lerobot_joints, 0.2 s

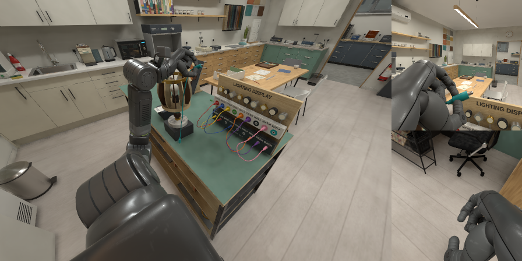R joints 30 17 9 95 -1 -91 69, 563 -397 127, 42 31 -85, 33 -93 -17, 15, tips 17 26 106, 17 68 108, 6 43 74, -10 40 66, -22 39 60. L joints 15 50 51 130 53 -78 47, 376 484 472, 85 -21 -49, -50 -61 -61, 1, tips 18 -35 106, 19 -56 108, 6 -45 62, -10 -43 55, -22 -42 51. Torso joints 373. Base. Head 52 40. Camera 44 68 614, 47 60 -65, 79 -61 0
{"right_j1.pos": 30.4, "right_j2.pos": 16.8, "right_j3.pos": 9.3, "right_j4.pos": 95.4, "right_j5.pos": -0.6, "right_j6.pos": -91.2, "right_j7.pos": 69.3, "right_grip.pos": 15, "right_thumb_x.pos": 17.3, "right_thumb_y.pos": 26.1, "right_thumb_z.pos": 106.2, "right_index_x.pos": 17.1, "right_index_y.pos": 68.1, "right_index_z.pos": 107.5, "right_middle_x.pos": 6.3, "right_middle_y.pos": 43.5, "right_middle_z.pos": 74.3, "right_ring_x.pos": -9.7, "right_ring_y.pos": 40.4, "right_ring_z.pos": 66.2, "right_little_x.pos": -21.5, "right_little_y.pos": 38.8, "right_little_z.pos": 59.6, "left_j1.pos": 14.9, "left_j2.pos": 49.5, "left_j3.pos": 51.3, "left_j4.pos": 129.8, "left_j5.pos": 52.8, "left_j6.pos": -78.5, "left_j7.pos": 47.1, "left_grip.pos": 1, "left_thumb_x.pos": 17.8, "left_thumb_y.pos": -35.1, "left_thumb_z.pos": 106.2, "left_index_x.pos": 18.6, "left_index_y.pos": -56.0, "left_index_z.pos": 108.0, "left_middle_x.pos": 6.3, "left_middle_y.pos": -45.3, "left_middle_z.pos": 62.4, "left_ring_x.pos": -9.8, "left_ring_y.pos": -43.3, "left_ring_z.pos": 55.3, "left_little_x.pos": -21.8, "left_little_y.pos": -42.1, "left_little_z.pos": 50.6, "t1.pos": 372.8, "forward.pos": 0.0, "left.pos": 0.0, "turn_left.pos": 0.0, "pan.pos": 52.2, "tilt.pos": 40.1}

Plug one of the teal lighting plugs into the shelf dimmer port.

{"right_j1.pos": 30.4, "right_j2.pos": 16.8, "right_j3.pos": 9.3, "right_j4.pos": 95.4, "right_j5.pos": -0.5, "right_j6.pos": -91.2, "right_j7.pos": 69.2, "right_grip.pos": 16, "right_thumb_x.pos": 17.3, "right_thumb_y.pos": 26.1, "right_thumb_z.pos": 106.2, "right_index_x.pos": 17.1, "right_index_y.pos": 68.0, "right_index_z.pos": 107.5, "right_middle_x.pos": 6.3, "right_middle_y.pos": 43.4, "right_middle_z.pos": 73.8, "right_ring_x.pos": -9.7, "right_ring_y.pos": 40.5, "right_ring_z.pos": 66.2, "right_little_x.pos": -21.4, "right_little_y.pos": 38.7, "right_little_z.pos": 59.7, "left_j1.pos": 15.7, "left_j2.pos": 49.4, "left_j3.pos": 42.4, "left_j4.pos": 130.1, "left_j5.pos": 38.5, "left_j6.pos": -75.7, "left_j7.pos": 53.4, "left_grip.pos": 1, "left_thumb_x.pos": 20.7, "left_thumb_y.pos": -59.0, "left_thumb_z.pos": 90.2, "left_index_x.pos": 24.6, "left_index_y.pos": -33.0, "left_index_z.pos": 89.0, "left_middle_x.pos": 6.3, "left_middle_y.pos": -45.0, "left_middle_z.pos": 61.6, "left_ring_x.pos": -10.0, "left_ring_y.pos": -44.1, "left_ring_z.pos": 55.0, "left_little_x.pos": -22.2, "left_little_y.pos": -42.3, "left_little_z.pos": 50.5, "t1.pos": 372.8, "forward.pos": 0.0, "left.pos": 0.0, "turn_left.pos": 0.0, "pan.pos": 52.1, "tilt.pos": 40.2}
